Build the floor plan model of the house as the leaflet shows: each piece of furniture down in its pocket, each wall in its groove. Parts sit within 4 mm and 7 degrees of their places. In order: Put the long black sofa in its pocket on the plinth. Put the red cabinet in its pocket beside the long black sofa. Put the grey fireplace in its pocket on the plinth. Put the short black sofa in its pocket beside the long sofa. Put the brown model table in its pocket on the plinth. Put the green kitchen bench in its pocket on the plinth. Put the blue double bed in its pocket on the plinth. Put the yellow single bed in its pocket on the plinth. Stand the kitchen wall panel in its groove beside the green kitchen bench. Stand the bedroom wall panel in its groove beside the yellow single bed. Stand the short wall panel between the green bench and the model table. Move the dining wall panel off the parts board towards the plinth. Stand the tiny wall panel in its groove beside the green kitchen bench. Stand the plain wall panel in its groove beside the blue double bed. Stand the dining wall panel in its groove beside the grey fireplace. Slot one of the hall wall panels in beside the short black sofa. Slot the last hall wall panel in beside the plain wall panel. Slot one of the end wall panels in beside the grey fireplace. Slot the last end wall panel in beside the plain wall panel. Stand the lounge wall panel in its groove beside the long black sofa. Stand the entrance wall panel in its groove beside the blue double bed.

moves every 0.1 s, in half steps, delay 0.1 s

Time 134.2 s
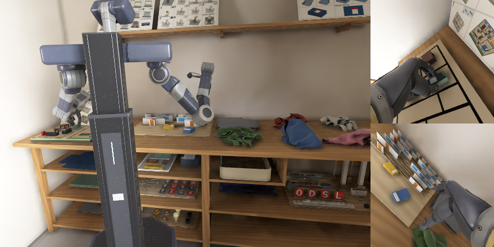C514 R526557619500600500492500600096t515488623i521606624m504606625r487607622l472604602e520563544 L298600661502600502600498491024t514473625i524435625m506434625r490457556l478459551e324558578

Lt501502500m500499500r500501501l500501501
Lr500501502l500501504
Lt501500500r500502506l500501503
L501496497m500499500r500501504l501501506
L501486497
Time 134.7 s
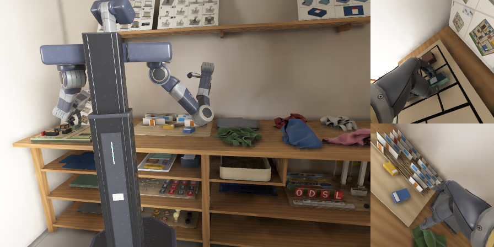C514 R526557619500600500492500600096t515488623i521606624m504606625r487607622l472604602e520563544 L298600660502600502600498491029t515476625i524432625m506432625r490459560l478460555e324558578

L501470497500502500500t500504499i500495500m500495500r500502503l501501504
L504446498500508500500t500512499i500487500m500487500r500502503
L516432496500514500500t500520500i500479500m500480500r500501503
L545442492500522500500t500525500i500478500m500476500
L575458488500530500500t500521500i500482500m500481500r500499502
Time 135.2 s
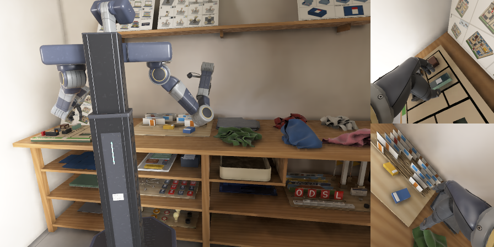C514 R526557619500600500492500600096t515488623i521606624m504606625r487607622l472604602e520563544 L301588660502600502598498483060t515490625i524415625m506415626r490461564l478461559e322556578

L594478484497532499500i500488500e507516487
L602492482497530499500e510516490
L602498482500532500500e515520490
L600500483500536500500e518520491
L600500483497536499500e518516495
